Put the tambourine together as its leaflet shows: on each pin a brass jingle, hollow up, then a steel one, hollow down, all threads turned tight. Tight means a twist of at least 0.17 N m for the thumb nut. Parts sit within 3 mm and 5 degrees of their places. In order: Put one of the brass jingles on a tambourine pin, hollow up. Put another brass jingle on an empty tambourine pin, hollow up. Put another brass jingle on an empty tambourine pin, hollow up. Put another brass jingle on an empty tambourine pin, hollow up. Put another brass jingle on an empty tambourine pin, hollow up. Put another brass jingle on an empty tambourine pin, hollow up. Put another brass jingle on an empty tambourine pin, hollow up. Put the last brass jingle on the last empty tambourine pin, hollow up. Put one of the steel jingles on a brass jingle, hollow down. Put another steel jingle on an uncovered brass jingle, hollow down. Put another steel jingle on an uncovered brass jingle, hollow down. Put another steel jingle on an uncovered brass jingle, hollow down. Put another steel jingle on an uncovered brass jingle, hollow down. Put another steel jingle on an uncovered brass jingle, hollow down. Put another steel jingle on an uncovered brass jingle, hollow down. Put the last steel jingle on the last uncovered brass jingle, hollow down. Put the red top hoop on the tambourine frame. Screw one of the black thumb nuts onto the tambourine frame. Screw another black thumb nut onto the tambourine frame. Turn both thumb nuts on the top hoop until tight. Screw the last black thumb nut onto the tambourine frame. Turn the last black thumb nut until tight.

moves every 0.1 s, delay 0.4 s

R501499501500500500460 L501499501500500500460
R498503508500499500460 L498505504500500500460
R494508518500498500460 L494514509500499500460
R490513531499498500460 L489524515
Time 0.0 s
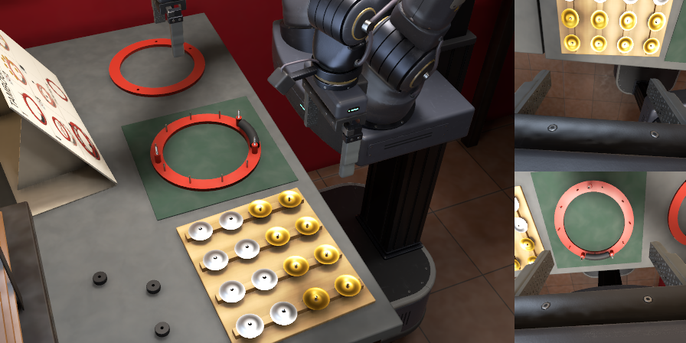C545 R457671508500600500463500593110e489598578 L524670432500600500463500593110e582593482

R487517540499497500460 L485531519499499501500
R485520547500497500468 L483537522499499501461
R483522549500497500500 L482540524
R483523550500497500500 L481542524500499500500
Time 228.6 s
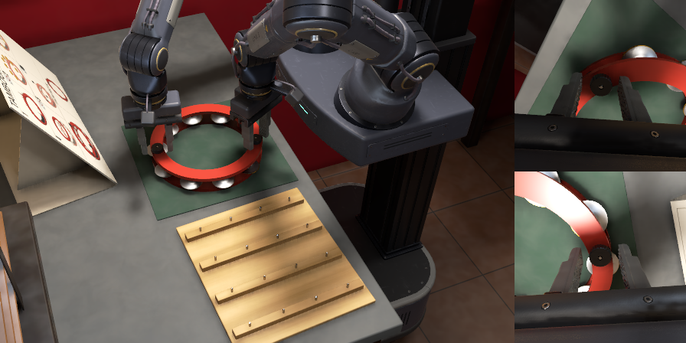C545 R446731497500600500402500481040e470624554 L497732505500600500437500422041e519619453

R499460508500519500500 L501467496500481500500
R498461515500520500500 L502466492500480500500
R496468525500519500500 L502469486500481500500
R494475533501519500500 L502472479500480500500
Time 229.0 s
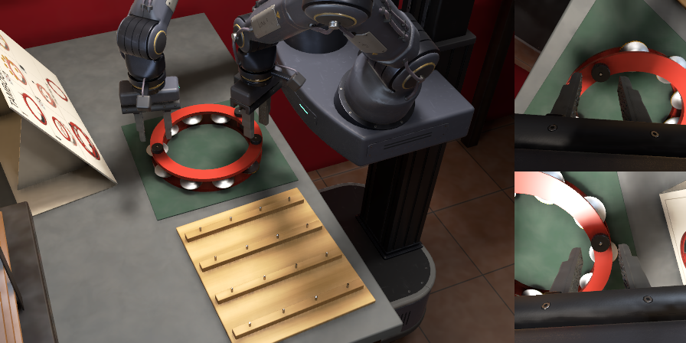C545 R446721498500600499401500488040e472619557 L497722505500600500444500417041e526614453

R493487539501519500500 L503481473500481500500
R492494542500519500500 L503488468500481500500
R492498543500519500500 L503495466500481500500
R493499541500519500500 L503498468500481500500
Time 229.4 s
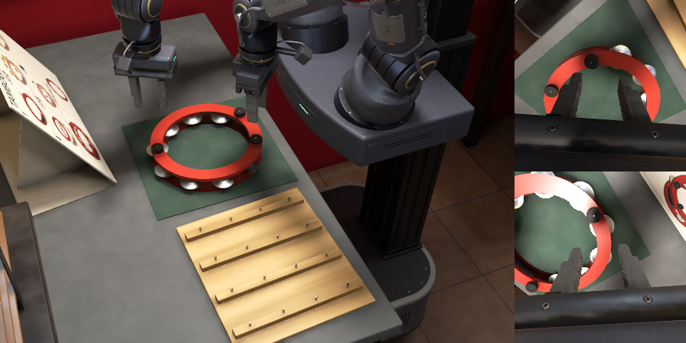C545 R445706505500600499401500517040e477610565 L498708500499600500469500405041e541605455

R494500537500520500500 L503499471499481500500
R495500533500519500500 L503500474499482500500
R495499528500513500500 L503500477500487500500
R496499523500507500500 L502499479500493500500
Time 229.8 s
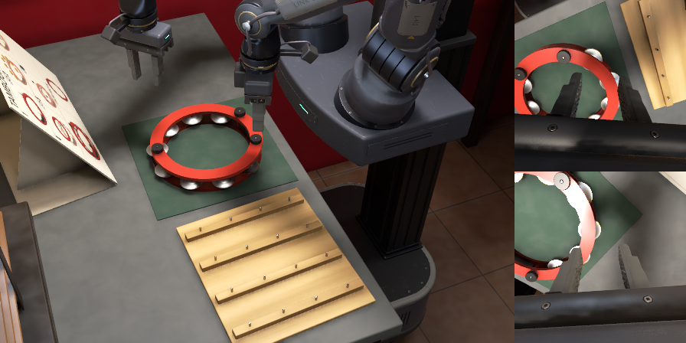C545 R441704522500600500410500543040e480604575 L499704487499600500496500400041e555601458

R498499514 L502499487499497500500
hold
R500500502
R501500501
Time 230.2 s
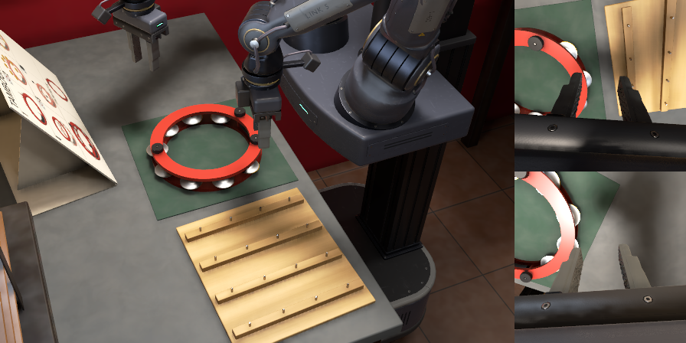C545 R439704535500600499422500562040e482601583 L500704476500600500519500402041e560599459

hold
hold
hold
hold
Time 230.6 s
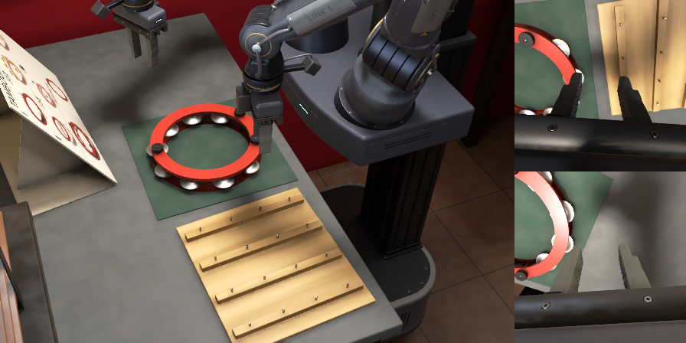C545 R438704537500600499423500563040e483601585 L500704473500600499520499402041e562599460

hold
hold
hold
hold
